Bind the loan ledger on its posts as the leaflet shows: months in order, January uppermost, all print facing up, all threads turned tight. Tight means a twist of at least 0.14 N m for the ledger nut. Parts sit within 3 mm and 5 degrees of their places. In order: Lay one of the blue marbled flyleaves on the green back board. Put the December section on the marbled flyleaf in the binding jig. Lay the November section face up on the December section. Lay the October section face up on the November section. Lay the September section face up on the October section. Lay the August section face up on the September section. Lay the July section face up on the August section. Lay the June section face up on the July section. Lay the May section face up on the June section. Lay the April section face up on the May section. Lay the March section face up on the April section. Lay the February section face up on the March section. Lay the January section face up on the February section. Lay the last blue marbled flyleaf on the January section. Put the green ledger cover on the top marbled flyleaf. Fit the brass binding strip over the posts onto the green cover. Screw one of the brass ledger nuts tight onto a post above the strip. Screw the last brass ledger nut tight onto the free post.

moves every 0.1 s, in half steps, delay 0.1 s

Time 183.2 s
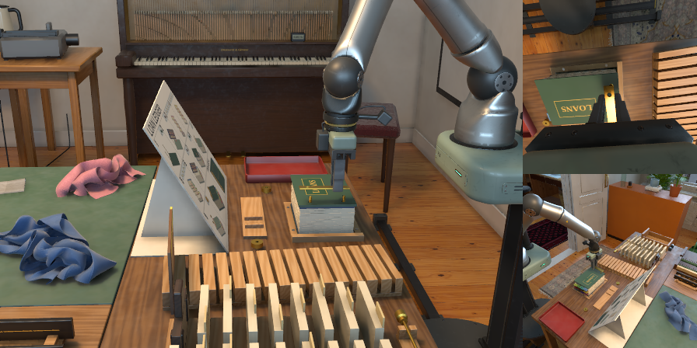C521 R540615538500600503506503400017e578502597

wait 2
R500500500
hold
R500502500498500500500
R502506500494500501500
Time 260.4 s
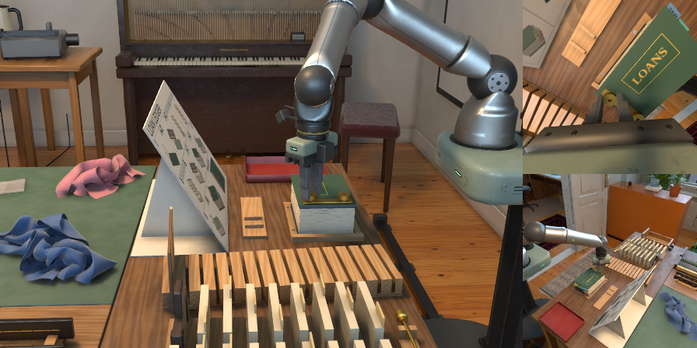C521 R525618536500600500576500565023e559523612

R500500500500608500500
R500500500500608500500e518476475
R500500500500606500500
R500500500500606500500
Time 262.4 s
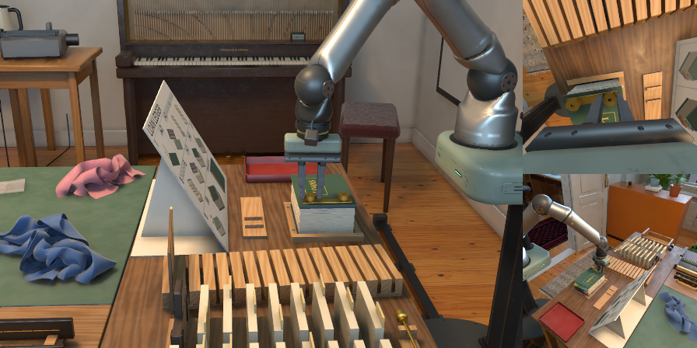C521 R525619536500600500400500506024e580506584

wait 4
R500502500
hold
hold
R500502500500540500500
R500502500500572500500
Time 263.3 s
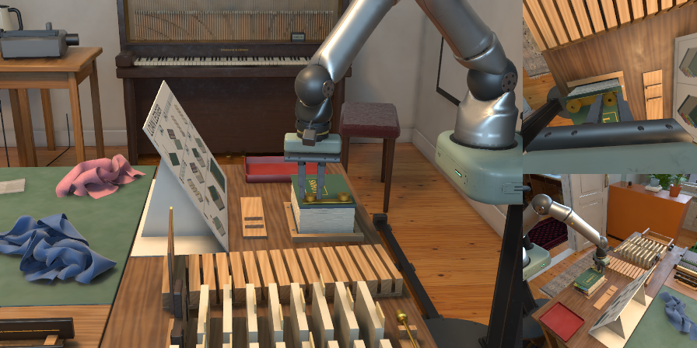C521 R525619536500600500402500518024e581506583

R500502500502552500500
hold
R500500500500504500500
hold
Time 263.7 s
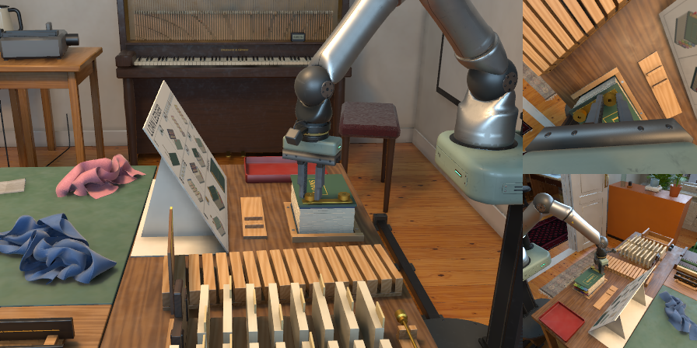C521 R525619536500600500408500540022e582506581

hold
R500500500500500500515
hold
hold
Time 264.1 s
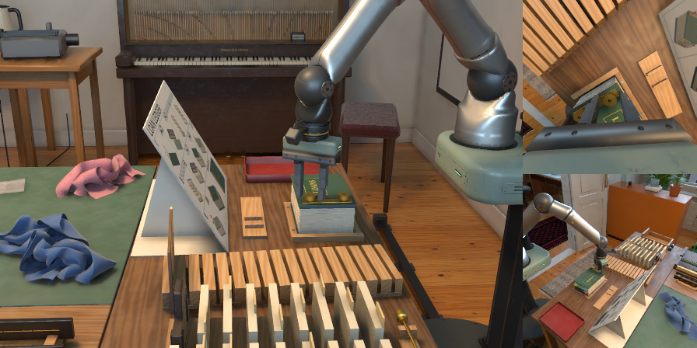C521 R525619536500600500408500540037e582506581

hold
R500498500
R500490500
R500476500
R500454500
R500434500500500500540e520474521
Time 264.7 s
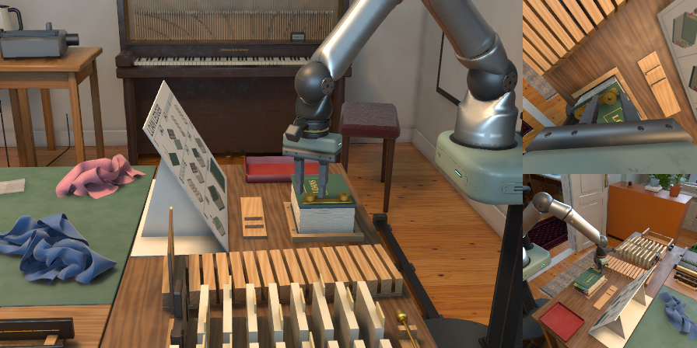C521 R525615536500600500409500540037e584503582

R500422502500500500540
R500418502500500500540
R500418500500500500534
R500426500
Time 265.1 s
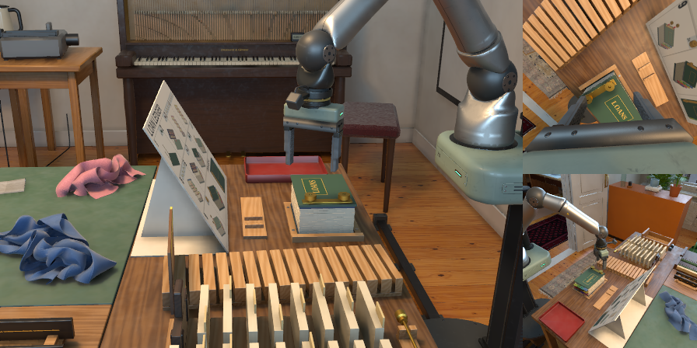C521 R525600536500600500408500540085e588498586

R500446500
R500466500
R498484500
hold
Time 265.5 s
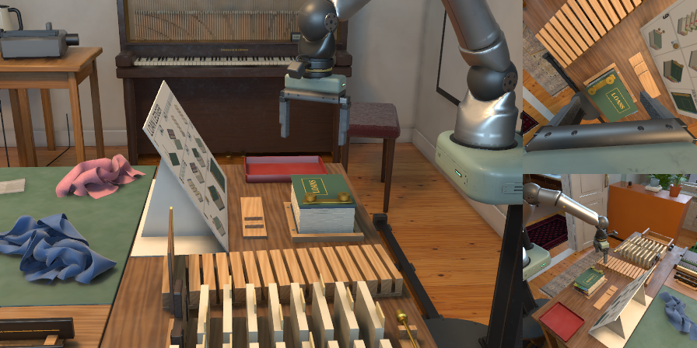C521 R525586536500600500409500540110e592495588

R500500500
hold
hold
hold
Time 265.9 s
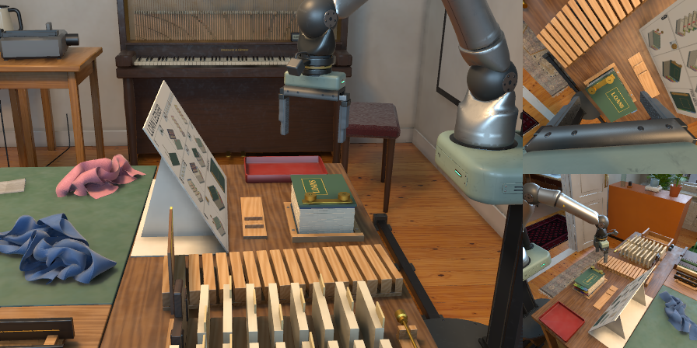C521 R525586536500600500409500540110e592495588

hold
hold
hold
hold
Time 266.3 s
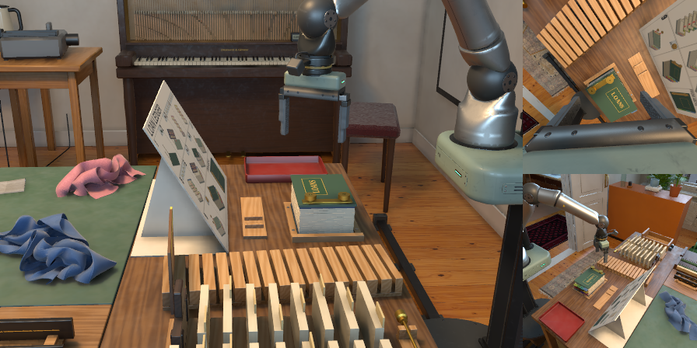C521 R525586536500600500409500540110e592495588

done
